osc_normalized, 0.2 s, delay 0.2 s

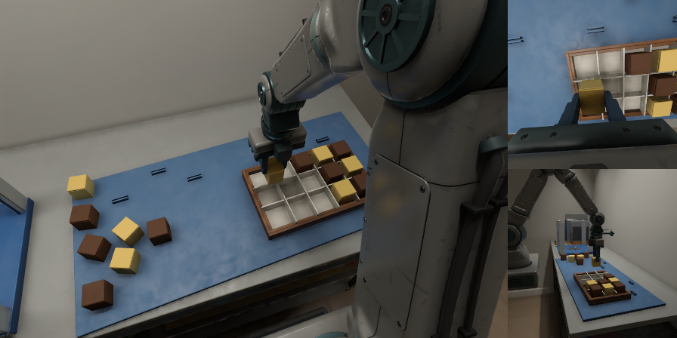R 492 -38 140, 1 0 -100, 2 -100 0, 38. Base. Camera 130 134 696, 54 -18 -82, -31 -95 1

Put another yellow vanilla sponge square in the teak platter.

[-0.034, -0.231, -0.035, 0.002, 0.001, 0.012, 0.35, 0.000, 0.000, 0.000]
